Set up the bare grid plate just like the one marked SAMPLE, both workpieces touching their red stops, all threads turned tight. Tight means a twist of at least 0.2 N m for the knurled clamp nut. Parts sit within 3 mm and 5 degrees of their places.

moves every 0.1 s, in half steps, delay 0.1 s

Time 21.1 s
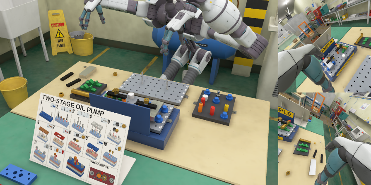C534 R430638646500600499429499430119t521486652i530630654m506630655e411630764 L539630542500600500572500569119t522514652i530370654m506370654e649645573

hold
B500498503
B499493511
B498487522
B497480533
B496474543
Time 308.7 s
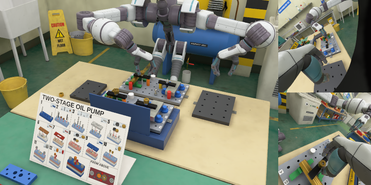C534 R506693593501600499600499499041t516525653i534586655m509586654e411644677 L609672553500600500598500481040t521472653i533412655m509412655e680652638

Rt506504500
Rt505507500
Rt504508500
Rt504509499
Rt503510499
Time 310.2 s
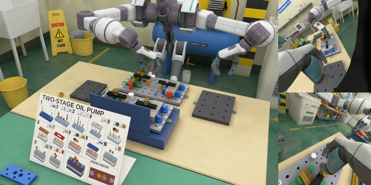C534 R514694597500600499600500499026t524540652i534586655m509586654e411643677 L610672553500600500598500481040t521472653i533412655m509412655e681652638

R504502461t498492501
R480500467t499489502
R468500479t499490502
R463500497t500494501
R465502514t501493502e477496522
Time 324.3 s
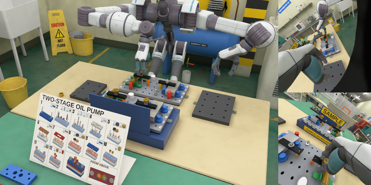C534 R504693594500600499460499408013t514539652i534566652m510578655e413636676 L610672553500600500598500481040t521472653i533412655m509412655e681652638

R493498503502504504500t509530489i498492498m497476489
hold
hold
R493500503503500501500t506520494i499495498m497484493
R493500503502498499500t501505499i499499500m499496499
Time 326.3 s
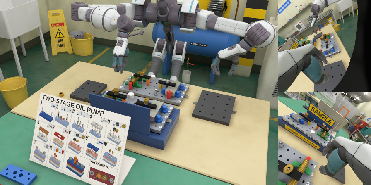C534 R473683589499600500461499408040t521528653i533588655m509588654e399633693 L609672553500600500598500481040t521472653i533412655m509412655e680652638

R390502476500492500500e464514554
R391502478497492499500e471514547
R391502478497492499500e473514546
R391498478498492501500
R391500478500494500500
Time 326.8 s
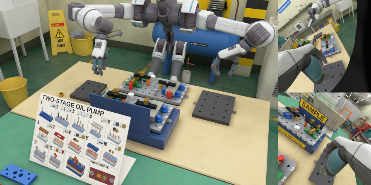C534 R441683582499600500469499405040t521528653i533588655m509588654e391637706 L609672553500600500598500481040t521472653i533412655m509412655e680652638

R391506478500494500500
R390510476498492501500e487514524
R391514478498492501500e490512520 Le500498500
R391516478498494501500e493514512
R395524478498494501500e494518511 Le501494502
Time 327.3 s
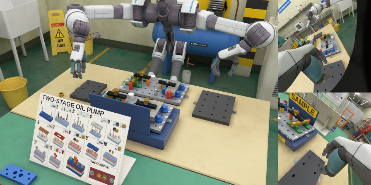C534 R415685578499600500475500403040t521528653i533588655m509588654e387641713 L609672553500600500598500481040t521472653i533412655m509412655e680652638

R399538481498494501500e496524502
R405546480498494501500e498524501
R415562484500494500500e500530496
R439568487e501528497
R458568491498498501500
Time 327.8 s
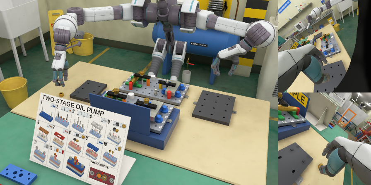C534 R388697573499600500481500402040t521528653i533588655m509588654e387647713 L609672553500600500598500481040t521472653i533412655m509412655e681652638

R480562496498498501500
R490552498
R497530499
R500512500
hold
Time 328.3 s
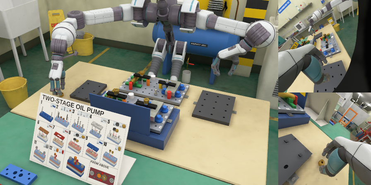C534 R383710571499600499482499402040t521528653i533588655m509588654e387654712 L609672553500600500598500481040t521472653i533412655m509412655e681652638

hold
hold
R499512498
R499522498499498498500
R499528498
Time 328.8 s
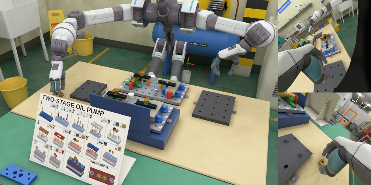C534 R383711571499600499482499402040t521528653i533588655m509588654e387654712 L609672553500600500598500481040t521472653i533412655m509412655e680652638

R500524500
R500516500
hold
hold
hold
Rt500501500i500498500m500499500
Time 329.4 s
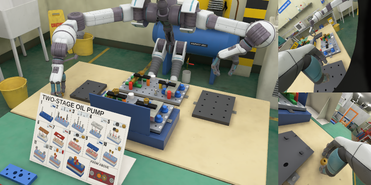C534 R383715571500600499483499402040t521528653i533588655m509588654e387656712 L609672553500600500598500481040t521472653i533412655m509412655e680652638

Rt500504500i500495500m500496500
hold
Rt500504500i500495500m500496500
Rt500504500i500495500m500496500
Ri500495500m500496500
Rt500504500i500495500m500496500
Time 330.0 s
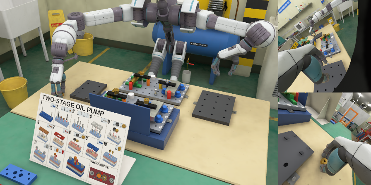C534 R383715571500600499483499402029t522533653i533581655m509583654e387656712 L609672553500600500598500481040t521472653i533412655m509412655e680652638

Ri500495500m500496500
Rt500504500i500495500m500496500
Rt500499500i500495500m500496500
Ri500500499m500496501
Rm500496501
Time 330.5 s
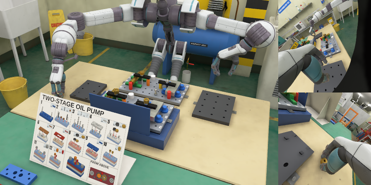C534 R383715571500600499483499402019t522536653i534575655m509577654e387656712 L609672553500600500598500481040t521472653i533412655m509412655e680652638

Ri500501500m500495500
Rt500505499i500498500m500498499
Rt501513497i499494499m499496497
Rt501515496i499493498m499495497
R500496500t500511497i499495498
